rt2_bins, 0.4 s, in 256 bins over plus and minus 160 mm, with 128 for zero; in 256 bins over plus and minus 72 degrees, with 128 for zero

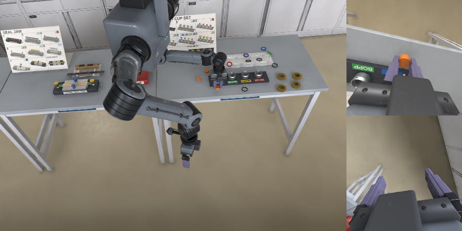R 322 -382 234, 0 0 -100, 0 -100 0, 94. L 327 257 56, 0 0 -100, -93 -37 0, 27. Base. Camera 503 -976 1265, -24 59 -77, 95 30 -6

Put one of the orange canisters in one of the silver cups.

0 128 128 128 128 128 128 0 180 172 146 128 128 128 198 128 128 128
